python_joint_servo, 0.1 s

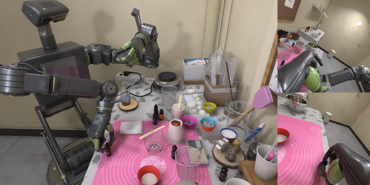R joints 106 -1 -115 83 -98 96 -23, 518 -14 35, 22 6 -97, 31 -95 1, 5, tips 18 32 107, 18 59 109, 7 45 63, -10 43 56, -22 42 51. L joints 67 54 -30 110 109 -61 64, 435 112 329, -24 -91 -33, -97 26 0, 17, tips 17 -25 107, 17 -69 108, 6 -44 74, -10 -40 66, -21 -39 59. Torso joints 234. Camera 1001 -206 550, -70 52 -49, 62 78 -7
right.servo_j([1.858, -0.019, -2.003, 1.452, -1.706, 1.680, -0.408])
right.gripper.move(0.005)
right.move_thumb(0.018, 0.032, 0.107)
right.move_index(0.018, 0.059, 0.109)
right.move_middle(0.007, 0.045, 0.063)
right.move_ring(-0.010, 0.043, 0.056)
right.move_little(-0.022, 0.042, 0.051)
left.servo_j([1.174, 0.938, -0.522, 1.926, 1.904, -1.060, 1.119])
left.gripper.move(0.017)
left.move_thumb(0.017, -0.025, 0.107)
left.move_index(0.017, -0.069, 0.108)
left.move_middle(0.006, -0.044, 0.074)
left.move_ring(-0.010, -0.040, 0.066)
left.move_little(-0.021, -0.039, 0.059)
torso.move(0.234)

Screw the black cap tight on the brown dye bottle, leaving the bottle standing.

right.gripper.move(0.000)
right.move_thumb(0.018, 0.035, 0.106)
right.move_index(0.019, 0.056, 0.107)
right.move_middle(0.007, 0.044, 0.063)
left.move_middle(0.007, -0.044, 0.074)
left.move_ring(-0.010, -0.040, 0.065)
